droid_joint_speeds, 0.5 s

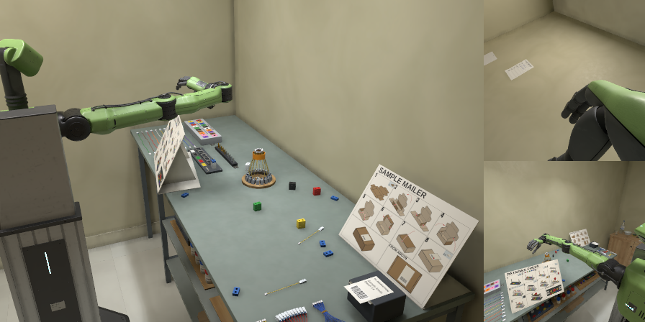R joints 3 92 19 105 73, 345 -659 394, 78 29 -55, 33 56 76, 62, tips 15 9 124, 21 86 125, 4 86 125, -12 86 122. Torso joints 662. Base. Camera -1532 -133 913, 84 -36 -41, -40 -92 -1

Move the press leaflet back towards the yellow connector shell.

[0.00, 0.00, 0.01, -0.01, 0.00, 0.35, 0.000, 0.000, 0.000, 0.000, 0.000, 0.000, 0.000, 0.000, 0.000, 0.000, 0.000, 0.000, 0.000, 0.141, -0.008, -0.238]
